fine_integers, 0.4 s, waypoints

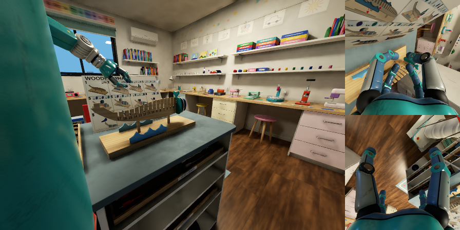R 371 -196 1179, 0 0 -100, 0 100 0, 126, tips 0 -73 123, 72 0 123, 0 72 123, -72 0 123. L 329 707 1068, 75 0 -67, 47 71 53, 25, tips 0 20 124, 19 0 123, 0 -19 123, -19 0 123. Base. Head 52 17. Camera 134 73 1087, 59 75 -30, 78 -62 0
37091,-19589,117894,5,-31390,-17,12610,0,-7256,12322,7238,0,12328,0,7238,12328,-7239,0,12327,32915,70650,106806,8908,21566,3985,2505,0,1973,12355,1926,0,12305,0,-1871,12296,-1928,0,12328,0,0,0,9014,3018

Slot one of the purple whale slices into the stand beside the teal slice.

37102,-19595,117888,5,-31395,-18,12610,0,-7253,12323,7235,0,12329,0,7235,12329,-7235,0,12329,32934,70636,106805,8912,21573,3983,2520,0,1972,12359,1891,0,12307,0,-1899,12307,-1907,0,12271,-3592,-41,49,9011,3017
